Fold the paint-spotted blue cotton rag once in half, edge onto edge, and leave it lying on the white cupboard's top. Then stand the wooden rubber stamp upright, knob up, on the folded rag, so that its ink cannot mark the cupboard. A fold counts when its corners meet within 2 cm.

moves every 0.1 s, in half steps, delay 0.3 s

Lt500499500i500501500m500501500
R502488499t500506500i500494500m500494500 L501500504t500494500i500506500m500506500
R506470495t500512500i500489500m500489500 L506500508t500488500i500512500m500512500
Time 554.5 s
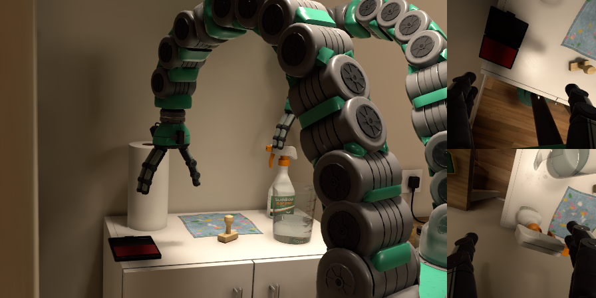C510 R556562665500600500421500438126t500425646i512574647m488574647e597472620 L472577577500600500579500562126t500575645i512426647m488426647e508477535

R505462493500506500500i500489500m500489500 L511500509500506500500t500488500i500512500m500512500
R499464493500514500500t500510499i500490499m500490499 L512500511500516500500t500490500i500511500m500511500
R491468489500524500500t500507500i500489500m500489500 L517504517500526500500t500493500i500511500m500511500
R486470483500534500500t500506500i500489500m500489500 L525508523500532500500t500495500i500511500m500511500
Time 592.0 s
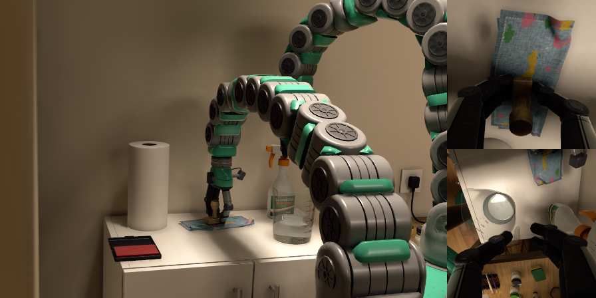C510 R550565632500600500476500597026t500478646i512521647m488521647e590464594 L502616642500600500552500415023t500521645i512481647m488481647e522521587

Lt500497499i500502499m500503499
L500498500t500501500i500499500m500499500
L500496500t500501500
L500494500t500502500i500498500m500498500
L500484500t500502500i500497500m500498500
L500472500t500505500i500494500m500494500
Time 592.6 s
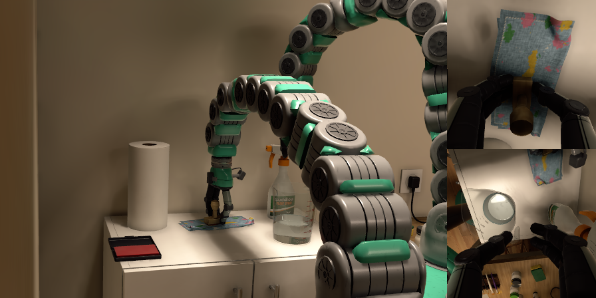C510 R550565632500600500476500597026t500478646i512521647m488521647e590464594 L502615642500600500552500415026t500523645i512480647m488480647e522521587

L500450500t500510500i500489500m500488500
L499430498t500512500i500487500m500486500
L502414493t500508500
L507410484
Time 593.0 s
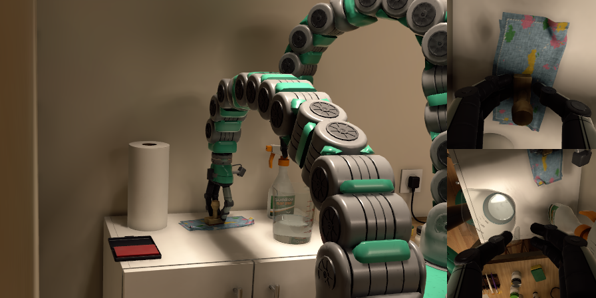C510 R550565632500600500476500597026t500478646i512521647m488521647e590464594 L502611642500600500552500415033t500526645i512476647m488477647e522517586

L514412467i500498500
L520416452t500501500
L525428437
L528442431
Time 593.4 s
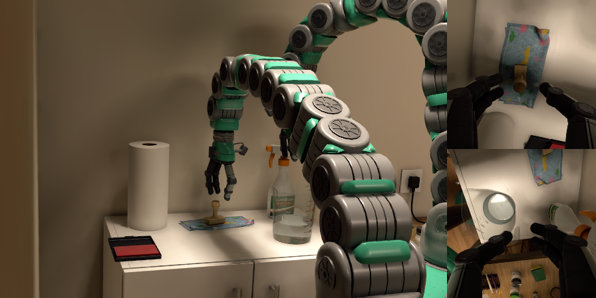C510 R550565632500600500476500597026t500478646i512521647m488521647e590464594 L503590639499600501552501415054t500536645i512465647m488465647e524504580

L525462437
L521474451
L511490473
hold
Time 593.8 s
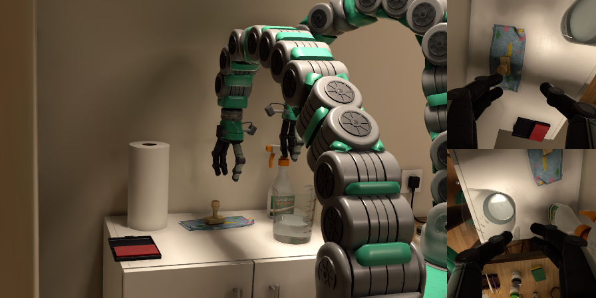C510 R550565632500600500476500597026t500478646i512521647m488521647e590464594 L508578627499600501552502415055t500536645i512465647m488464647e529488567

hold
L500500500
hold
hold
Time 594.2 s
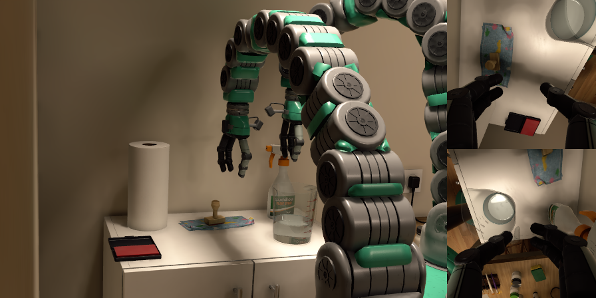C510 R550565632500600500476500597026t500478646i512521647m488521647e590464594 L511576622500600500552501415055t500536645i512465647m488464647e530485564

hold
hold
hold
hold
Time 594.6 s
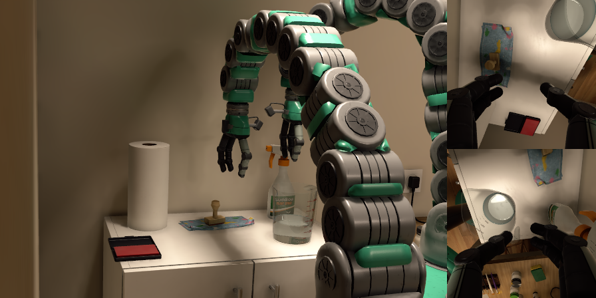C510 R550565632500600500476500597026t500478646i512521647m488521647e590464594 L511575621500600500552500415055t500536645i512465647m488464647e530485565

hold
hold
hold
hold
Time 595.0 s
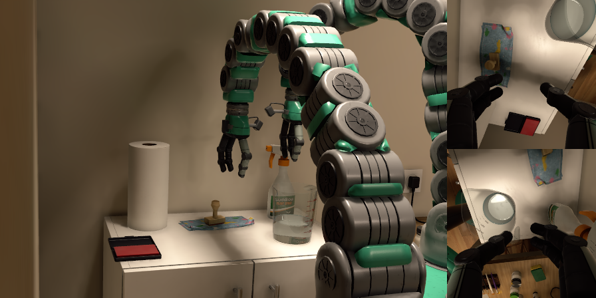C510 R550565632500600500476500597026t500478646i512521647m488521647e590464594 L511575621500600500552500415055t500536645i512465647m488464647e530485565

done
